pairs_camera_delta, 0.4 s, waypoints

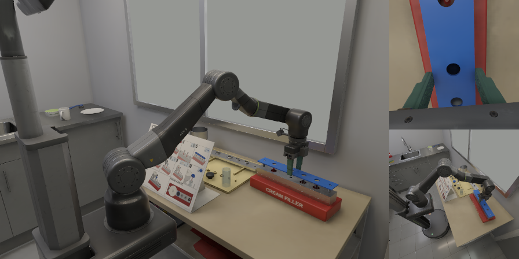R 421 171 1136, 3 95 31, 77 -22 60, 57. Base. Camera 665, -2 -95 -32

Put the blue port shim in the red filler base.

position x=-2 y=+6 z=+1 grip=-10 | base forward=+0 left=+0 turn_left=+0.0
